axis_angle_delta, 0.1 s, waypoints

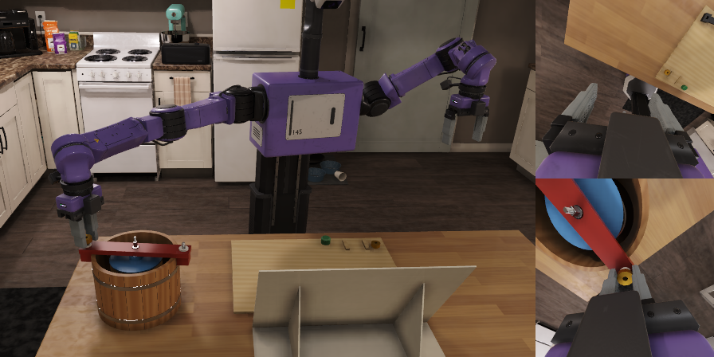R 460 -695 1062, 2 2 -100, 70 -71 0, 27. L 480 325 1220, 0 0 -100, 0 -100 0, 94. Base. Camera 1562 -665 1695, -85 32 -41, 34 94 3

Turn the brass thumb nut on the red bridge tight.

right position: -0.1 0.0 -0.2; rotation: 0.02 0.01 -1.00 37.0; gripper: 2.0
left position: 0.0 0.1 -0.1; rotation: 0.41 0.82 0.41 0.1
base: 0.0 0.0 0.0
